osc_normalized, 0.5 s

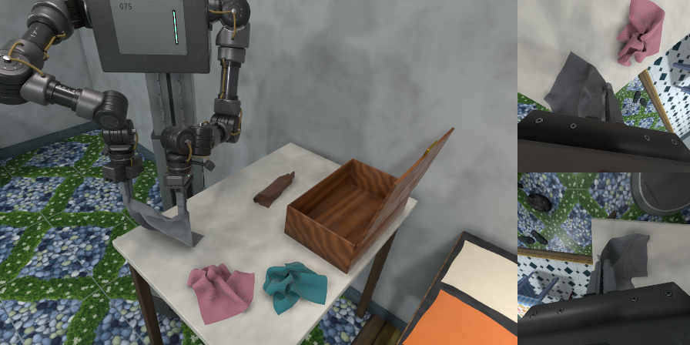R 448 -68 167, 21 0 -98, -84 51 -18, 3. L 506 101 168, 29 0 -96, 95 -13 28, 8. Base. Camera 1259 246 822, -82 8 -57, 7 100 4

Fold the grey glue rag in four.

[0.138, -0.111, 0.257, -0.078, -0.094, 0.332, 1.00, 0.003, -0.011, 0.255, -0.027, -0.181, 0.077, 0.91, 0.000, 0.000, 0.000]
